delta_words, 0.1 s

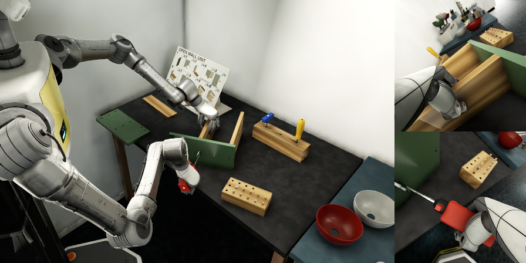R -51 962 878, -36 90 25, 85 43 -30, 0, tips 17 40 129, 24 57 132, 6 49 130, -11 57 130. L 59 894 1162, 5 100 0, -94 5 33, 10, tips 15 -31 134, 25 -57 135, 6 -57 135, -11 -57 132. Base. Camera 1736, 0 61 79, 100 0 0

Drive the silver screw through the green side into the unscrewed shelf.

R up 1 near 5 tipnear 1t501523492i498487495m499499500r499498500 L left 4 down 11 near 5 tipaway 0 close 10t504463484i495521490m499511494r500505498 B500500500
